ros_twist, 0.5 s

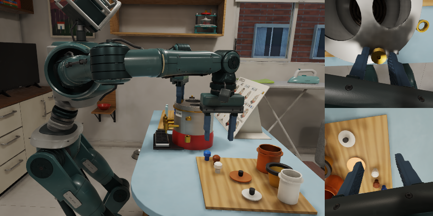R 488 -404 190, 0 -1 -100, -100 4 0, 57. L 441 -2 213, 0 0 -100, -40 -92 0, 34. Base. Camera 266 -1037 428, 9 97 -24, 100 -9 2

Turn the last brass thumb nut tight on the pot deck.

right_twist: {linear: {x: 0.000, y: 0.000, z: 0.000}, angular: {x: 0.00, y: 0.00, z: 0.00}}
right_gripper: {position: 0.057}
left_twist: {linear: {x: -0.001, y: 0.001, z: 0.000}, angular: {x: 0.00, y: 0.00, z: 1.91}}
left_gripper: {position: 0.034}
cmd_vel: {linear: {x: 0.000, y: 0.000}, angular: {z: 0.000}}
